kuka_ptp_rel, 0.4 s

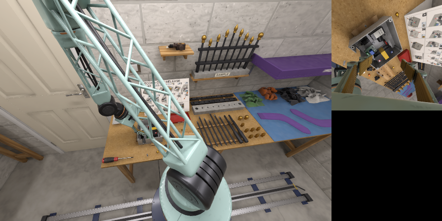R joints -1 41 141 -67 34 -119, 442 -167 962, -23 -51 -83, 18 -86 48, 113. Torso joints 223. Base. Head -51 47. Camera 31 149 1652, 43 -53 -73, -77 -64 0

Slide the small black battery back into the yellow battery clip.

PTP_REL {A1 8.11, A2 -0.91, A3 2.03, A4 -9.89, A5 -9.67, A6 -21.52}
